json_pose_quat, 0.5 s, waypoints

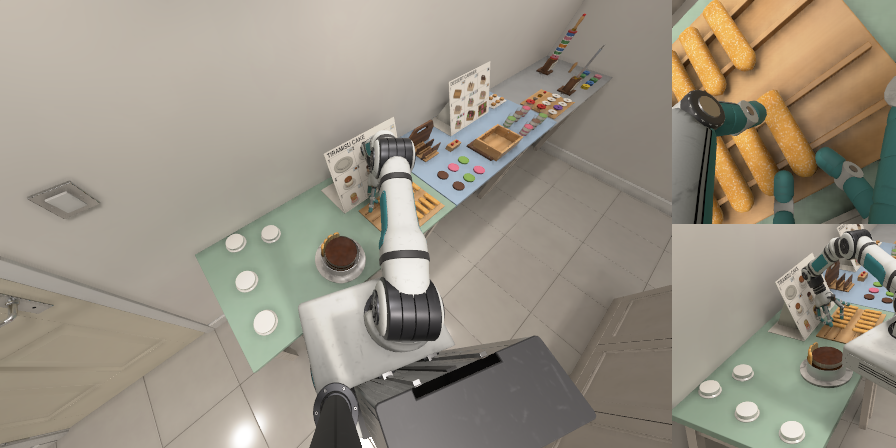R 580 -263 51, -50 -18 -84, 80 28 -54, 56, tips 0 -36 147, 113 -37 129, 21 29 146, -21 29 146, -113 -37 129. Base. Camera 10 164 888, 51 -17 -84, -31 -95 0
{"arm": {"position": [0.580, -0.263, 0.051], "rotation": [0.160, -0.555, -0.784, 0.228], "gripper": 0.056, "thumb": [0.000, -0.036, 0.147], "index": [0.113, -0.037, 0.129], "middle": [0.021, 0.029, 0.146], "ring": [-0.021, 0.029, 0.146], "little": [-0.113, -0.037, 0.129]}, "base": [0.000, 0.000, 0.000]}

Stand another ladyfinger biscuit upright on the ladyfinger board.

{"arm": {"position": [0.579, -0.264, 0.040], "gripper": 0.050, "thumb": [0.000, -0.031, 0.145], "index": [0.111, -0.036, 0.131], "middle": [0.020, 0.027, 0.146], "ring": [-0.019, 0.026, 0.146], "little": [-0.111, -0.036, 0.131]}}
